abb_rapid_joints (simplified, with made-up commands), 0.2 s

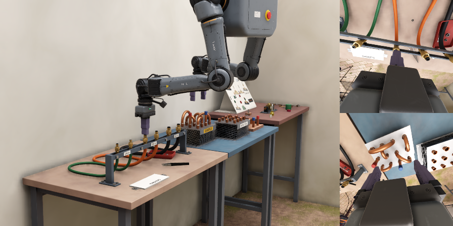R joints 8 2 10 91 1 -100 -11, 476 -326 254, 0 0 -100, 0 -100 0, 94. L joints -18 -5 21 106 -32 -87 19, 305 316 175, 0 0 -100, 15 -99 0, 0. Torso joints 719. Base. Camera -1072 1828 592, 62 -76 -16, -77 -63 1
T_ROB_R: MoveAbsJ [8.5,1.7,10.0,91.3,1.3,-100.0,-11.4], v10, fine, tool0;
T_ROB_R: g_MoveTo 94.0;
T_ROB_L: MoveAbsJ [-17.6,-5.4,21.0,106.0,-31.7,-87.1,18.5], v10, fine, tool0;
T_ROB_L: g_MoveTo 0.0;
Set_torso [718.7];
Set_base [0.0,0.0,0.0];

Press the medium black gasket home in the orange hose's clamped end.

T_ROB_R: MoveAbsJ [8.4,1.8,10.1,91.7,1.3,-100.3,-11.5], v20, fine, tool0;
T_ROB_L: MoveAbsJ [-18.3,-3.9,19.6,104.2,-31.0,-84.9,19.7], v40, fine, tool0;
Set_torso [717.0];
Set_base [0.3,0.0,0.0];
